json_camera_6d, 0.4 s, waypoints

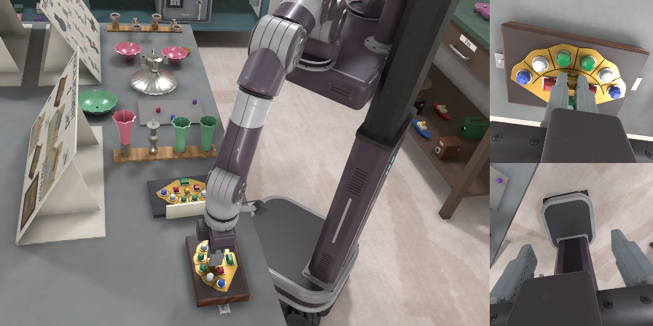R 56 -505 1451, -13 74 66, 52 -51 68, 94. L -66 206 1050, -14 74 66, -23 -67 71, 12. Base. Camera 906, 13 -74 -66
{"right": {"position": [0.056, -0.505, 1.451], "rotation": [-0.842, -0.433, 0.322, 0.524, -0.512, 0.681], "gripper": 0.094}, "left": {"position": [-0.066, 0.206, 1.050], "rotation": [-0.964, 0.053, -0.260, -0.228, -0.668, 0.708], "gripper": 0.012}, "base": [0.000, 0.000, 0.000]}

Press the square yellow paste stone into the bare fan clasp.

{"right": {"position": [0.056, -0.505, 1.451], "rotation": [-0.842, -0.434, 0.322, 0.524, -0.512, 0.681], "gripper": 0.094}, "left": {"position": [-0.068, 0.213, 1.057], "rotation": [-0.964, 0.053, -0.261, -0.228, -0.667, 0.709], "gripper": 0.000}, "base": [0.000, 0.000, 0.000]}
